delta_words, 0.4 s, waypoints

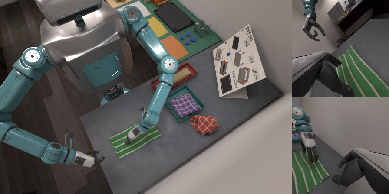R -281 859 88, 32 90 29, 80 -9 -59, 17, tips 15 24 124, 15 69 125, 7 43 74. L -109 955 206, -2 100 0, 81 2 58, 84, tips 15 3 125, 21 -95 127, 4 -97 125. Base. Camera 1781, -4 90 44, 100 5 0

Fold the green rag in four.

R right 0 close 1t501499500i500500500m500500500 L left 9 down 34 away 1 cw 5 tipright 1 close 1t500497500i500493498m500501500 B500500500
